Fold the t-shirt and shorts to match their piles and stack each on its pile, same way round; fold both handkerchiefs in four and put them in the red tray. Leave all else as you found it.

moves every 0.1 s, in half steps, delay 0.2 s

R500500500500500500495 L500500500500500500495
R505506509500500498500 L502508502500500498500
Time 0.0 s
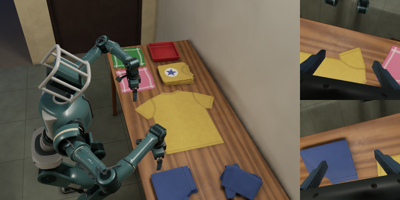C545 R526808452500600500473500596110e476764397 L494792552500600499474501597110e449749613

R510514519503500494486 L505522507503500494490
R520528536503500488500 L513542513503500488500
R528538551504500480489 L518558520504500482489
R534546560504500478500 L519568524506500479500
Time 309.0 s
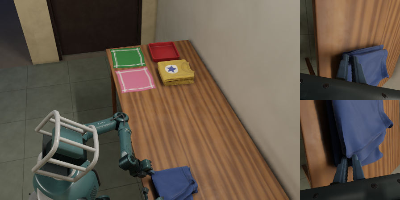C545 R540834403556571543565430530016e512784306 L524834446558579520580440507014e479803509

R479496492498500504500 L478496498498500502500e494520497
R475494489 L474494497498500504500e497518492
R479492490500500504500 L476492497500500504500e499512494
R485490492497500506503 L480490498499500506504e500506496
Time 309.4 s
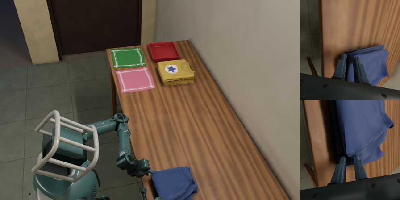C545 R537833402555572542567432531018e511783305 L521833446557580519580441508018e478805509

R489484495495500511500 L488486501497500508500
R492480495494500515500 L492480501495500511505
R494474495494500517500 L494474501494500513500
R494470497494500517503 L494468499496500514500
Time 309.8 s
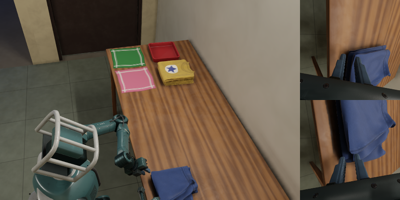C545 R534830400550576541570437532021e510781304 L517830446553583518583445509023e478806508

R494464497494500515500 L494464499497500512500e512472499
R496458498494500515500 L494460499495498511500e511460505
R494456497494500515500 L496458502495498511500e509456507
R496456500494500515500 L498458502497500510503e510456501
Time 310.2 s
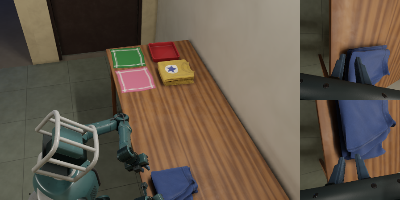C545 R533823399539584537578448535024e510775305 L515822446544588515588454511023e480800508

R496468500497500512500 L498468500497500508500e506466503
R498478500497500508500 L498478500497500506500e502476504
R498488500 L500488500e502488498
hold
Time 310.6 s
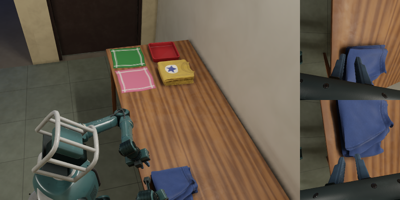C545 R532815399532588534582456536024e511770306 L515815446539591513591460512026e482793508

hold
hold
hold
hold
hold
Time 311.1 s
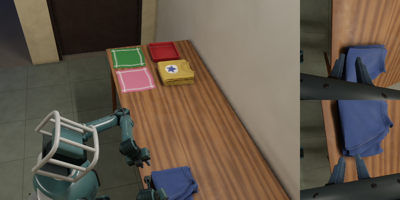C545 R532815399532589534582457536024e511770306 L515814446539591513591460512026e482793508

B500502500
B501504500
B501506500
B502508500
B502510500
B502511500
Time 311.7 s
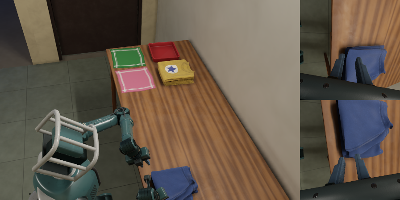C545 R532815401532589534582457536024e511770308 L515815448538591513591460512026e482793510

B502513500
B503515500
B503518500
B504519500
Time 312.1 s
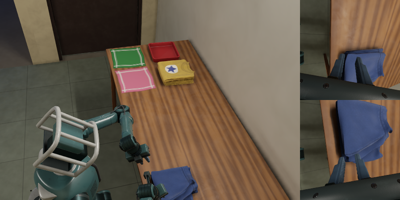C545 R531815405532589534582457536024e511770312 L514815452539591513591460512026e481793514

R500500500 B504521500
B504522500
B504524500
B505526500
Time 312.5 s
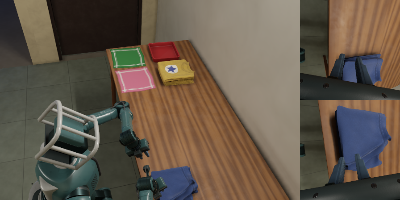C545 R531815413532589534582457536024e510770320 L514815460539591513591460512026e481793522

B505528500
B506529500
B506530500
B506531500
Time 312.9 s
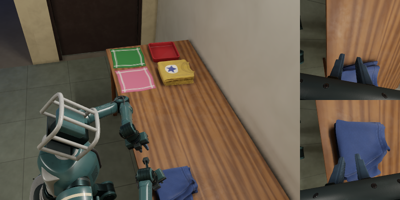C545 R530815424532589534582457536024e509770331 L513815471539591513591460512026e480793533

B506533500
B506534501
B506535501
B507536500
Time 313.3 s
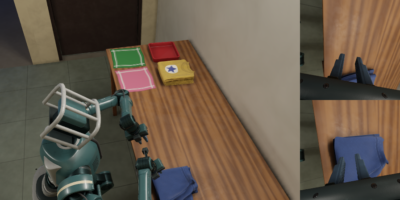C545 R529815438532589534582457536024e508770345 L512815484539591513591460512026e479793547

B507537500
B507538500
B507539500
B508540500
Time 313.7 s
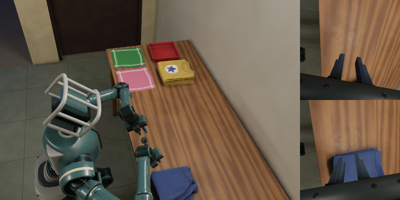C545 R528815453532589534582457536024e507770360 L511815500539591513591460512026e478793562

B508540500
B508541500
B508541500
B508541500
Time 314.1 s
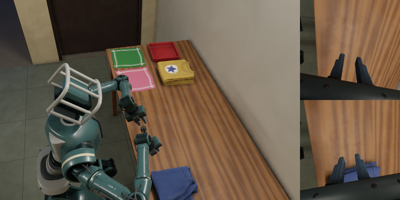C545 R527815470532589534582457536024e506770377 L510815517539591513591460512026e477793579

B508542500
B508542500
B507542500
B507542500
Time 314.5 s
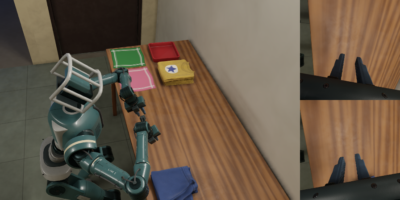C545 R526815488532589534582457536024e505770395 L509815535539591513591460512026e475793597

B508542500
B508542500
B508542500
B508541500
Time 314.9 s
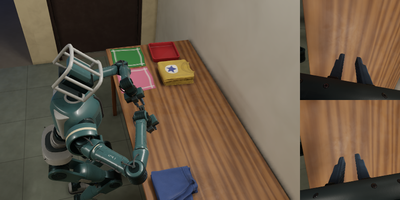C545 R524815506532589534582456536024e503770413 L507814553539591513591460512026e474793615

B508540501
B507539501
B507539500
B507539500
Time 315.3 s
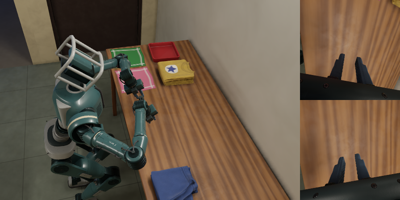C545 R523815524532589534582457537024e502770431 L506815571539591513591460512026e473793633

B507538500
B507537500
B507536500
B507535500
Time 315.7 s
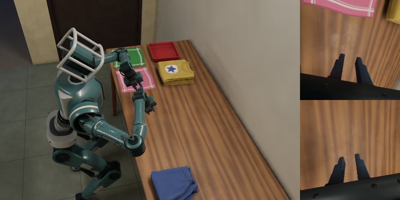C545 R522815541532589534582457537024e501770448 L504815588538591513591460512026e471793650

B506533500
B506532500
B506531500
B506529500
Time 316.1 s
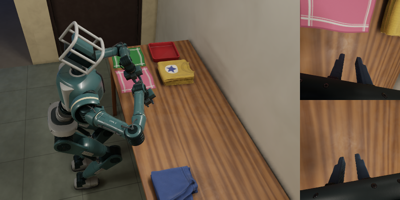C545 R521815556532589534582457537024e500770463 L503815603539591513591460512026e470793665

B505528500
B505526500
B505525500
B504523500
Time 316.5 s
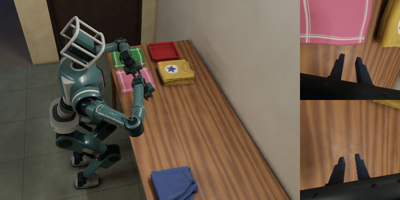C545 R520815569532589534582457537024e499770476 L502815615538591513591460512026e469793678

B504522500
B504520500
B503518500
B503516500
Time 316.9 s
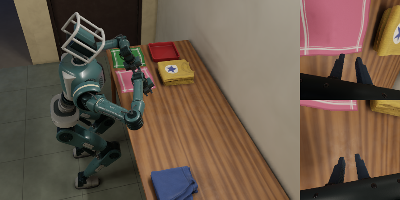C545 R519815579532589534582457537024e498770486 L502815626539591513591460512026e468793688

B503514500
B502513500
B502511500
B502509500
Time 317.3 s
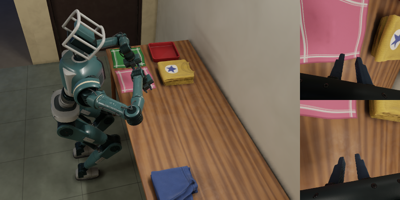C545 R518815586532589534582457537024e498770493 L501815633539591513591460512026e468793695

B501506500
B501504500
B500503500
hold
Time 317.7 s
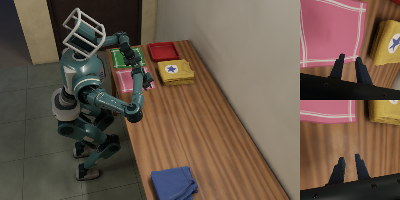C545 R518815590532589534582457537024e497770497 L501815637538591513591460512026e468793699

hold
hold
hold
hold
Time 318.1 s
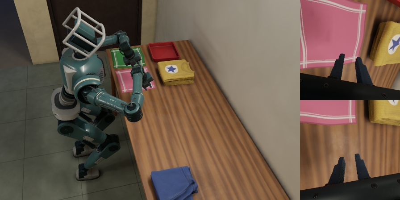C545 R518815591532589534582457537024e497770498 L501815637539591513591460512026e467793700

R498500500500502502503 L502500502500502500500
R496500500500506502500 L505500507502506502500e492484513
R490500501500512504500 L511500511501512506500e488472521
R486500500499518508500 L516500516503516506503e485466523
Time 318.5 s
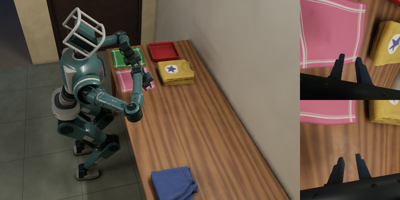C545 R518815590531589534583457536027e497770498 L501815638539591512591460511026e467793700

R482502502499524510500 L520502520503520508500e481464526
R477500504499528512500 L523500525503524510500e479464526
R473502507498530514503 L525502527503528512500e479470526
R473502509498532514504 L525502527505530513500
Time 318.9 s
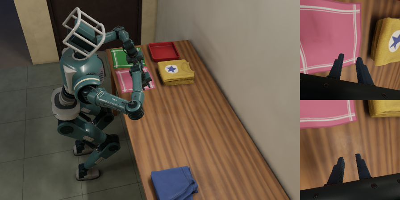C545 R514815591531591529590462523027e499769500 L505815641535593510594465498029e464786704

R471502511498534514500 L523500527505530513500
R468502515498534516500 L523502525505530513503
R468502517498534516500 L524502523505530513500e493486505
R468502519498532514500 L522504521505530513500
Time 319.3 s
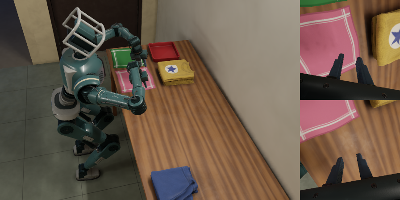C545 R508815593527594521596472501031e502766506 L510815647528596506594474477031e461782708

R466502518498532514500 L520502518507530513500
R468502521498534514503 L519504514505530513500
R467502525500536514500 L519502510505530511500
R465502526501536512500 L517504510503528508503
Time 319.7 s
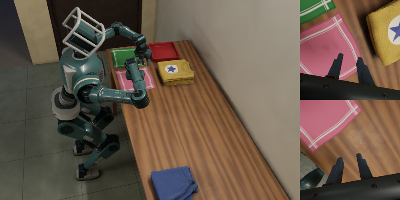C545 R501816597520597514596483478031e505763515 L515816651520598504588484456032e460780709

R460506532501536510500 L519506510503528508500
R459508540501536510500 L519510508501530506500
R457512545501536510500e507486565 L517512508501530506500
R456514547501536510500 L517512508501530506500
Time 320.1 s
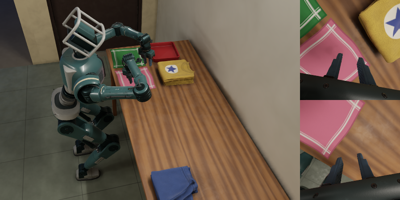C545 R494817603515598509588491453034e508761525 L519817653514599503578491438035e462780707

R456514549501536510500 L515514506501528506500
R456516553501536510500 L515516506501528506500
R458518554501536508500 L513518506501530506500
R460518552501536508500 L511516505501530506500
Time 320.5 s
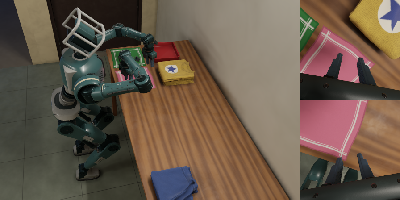C545 R484819613509599506573498432034e509759540 L522820655510600501563495422035e463781706

R464518548501536510500 L508518503503530506500
R469520547501536510500 L504518502503528506500
R475520543501530506500 L502518502501522506500
R480520538500522504500 L502518500500516504500
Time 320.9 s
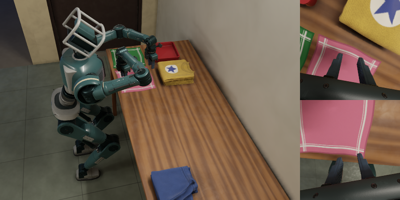C545 R476823624503600504552502415034e509760554 L524823655505600501544499410035e465783704

R484520534498518502500 L502520498500512504500
R486520533498516502500 L500522498500510502500
R487520531498514502500 L500522498500510502500
R487520527498512500500 L500520498500508502500
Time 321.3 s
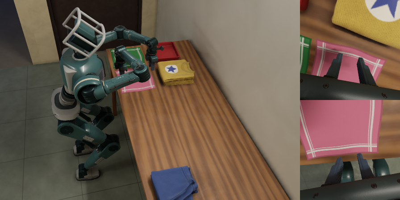C545 R472828632501600503537502407034e507762565 L525827655502600501533500406035e466784703

R489520523498510500500 L500518496500506502500
R492518519498508500500 L500518498500506502500
R496514516500508502500 L500514498500506502500
R497512512500506502500 L500512498
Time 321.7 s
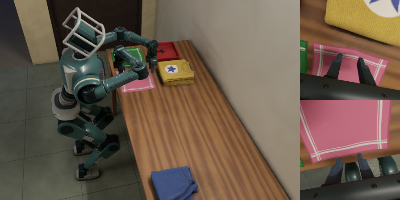C545 R470832638501600501529500404034e505764572 L524832655501600500528500404035e466786702

R497508508500504500500 L500508498500504500500
R498504504 L500504498
R500502502500502500500 L500502498
hold
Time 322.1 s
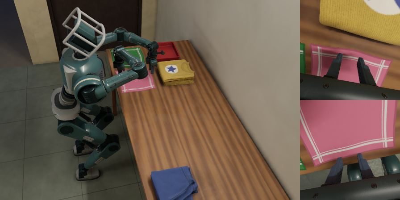C545 R469834640500600500525500403034e504765575 L525834655500600500525500403035e466787702

R500500500
hold
R500500500
R500510498 L498510496
R498522496500502500500 L499520492500502500500
R498532496 L499530490
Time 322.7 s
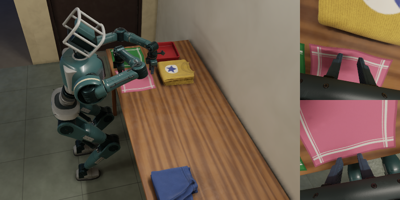C545 R469834640500600500525500403034e504765575 L525834654500600500525500403035e466787702

R500534496500502500500 L499532490500502500500
R500534498 L499532494
R500532500 L498530496
R500524500 L498524500
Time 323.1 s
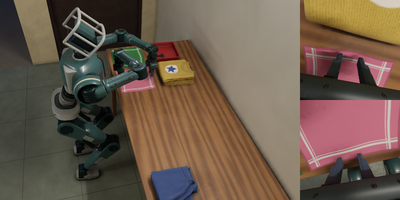C545 R469840639500600500524500403034e504768576 L524840652500600500523500403035e467790701

R500516500 L500516500
L500508500
hold
hold
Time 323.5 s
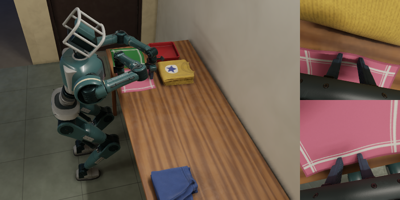C545 R469845639500600500523500403034e504771576 L524844652500600500523500403035e466792701

R500508500498500500496 L500504500500500500495
hold
hold
hold
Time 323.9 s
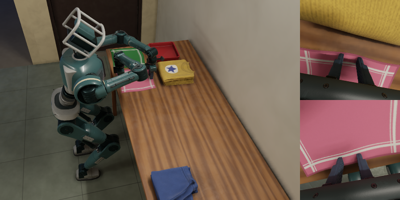C545 R469845639500600501523501403030e504771576 L524844652500600500523500403030e466792701

R500508498498500500494 L498504502500500502494
hold
L500504502
hold
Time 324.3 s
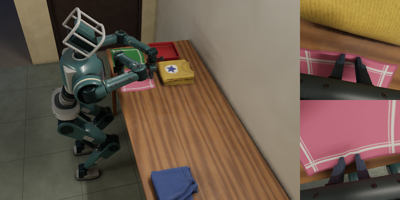C545 R469845639500600501523501403024e504771576 L524845652500600500523500403024e466793701

R500508496498500500494 L500504502500500500494
hold
hold
hold
R500508498498500498494 L500504502502500500494
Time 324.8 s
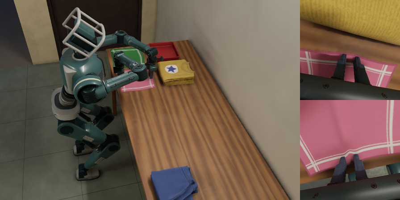C545 R469845639499600501523501403019e504771576 L524845652500600499523499403019e466793701

hold
R500508498498500500500
hold
R500508498498500500494 L500504502500500502494
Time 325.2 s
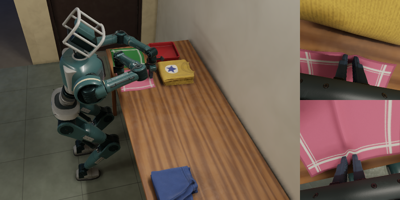C545 R469845639500600501523501403013e504770576 L524845652501600500523500403013e466793701

R500508498498500500494 L500504502500500502494
R500508496498500500495 L500504502500500500495
hold
hold
